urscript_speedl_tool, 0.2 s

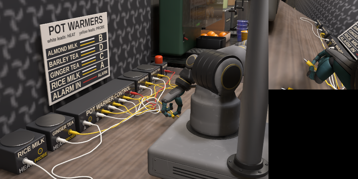R 128 504 1115, 3 99 -10, -98 1 -21, 0, tips 15 29 90, 16 46 92, 5 38 53. Base. Camera 1358, -1 33 94, 100 2 0

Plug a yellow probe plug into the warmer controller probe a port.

speedl(in_tool([-0.019, 0.100, -0.074, -0.03, 0.05, 1.13]), a=5)
rq_move(255)
set_thumb([0.000, 0.000, 0.000])
set_index([0.000, 0.000, 0.000])
set_middle([0.000, 0.000, 0.000])
set_base([0.000, 0.000, 0.00])
